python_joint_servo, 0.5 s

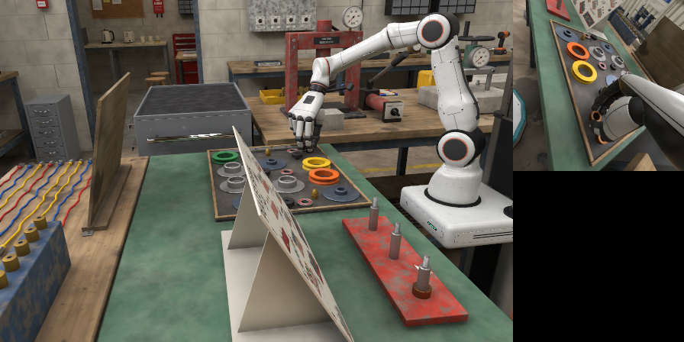R joints 49 13 103 14 86 -134, 468 -270 32, -1 1 -100, 71 70 0, 22, tips 22 46 176, 33 89 177, 9 90 178, -14 58 82, -31 59 74. Torso joints 348. Base. Camera 854 1090 501, -12 -92 -37, -99 14 -3
arm.servo_j([0.857, 0.221, 1.794, 0.242, 1.507, -2.332])
arm.gripper.move(0.022)
arm.move_thumb(0.022, 0.046, 0.176)
arm.move_index(0.033, 0.089, 0.177)
arm.move_middle(0.009, 0.090, 0.178)
arm.move_ring(-0.014, 0.058, 0.082)
arm.move_little(-0.031, 0.059, 0.074)
torso.move(0.348)
base.move(0.000, 0.000, 0.000)

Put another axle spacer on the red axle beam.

arm.servo_j([0.822, 0.128, 1.782, 0.202, 1.579, -2.259])
arm.gripper.move(0.007)
arm.move_thumb(0.023, 0.062, 0.171)
arm.move_index(0.032, 0.082, 0.175)
arm.move_middle(0.009, 0.080, 0.174)
arm.move_ring(-0.014, 0.062, 0.079)
arm.move_little(-0.030, 0.059, 0.073)
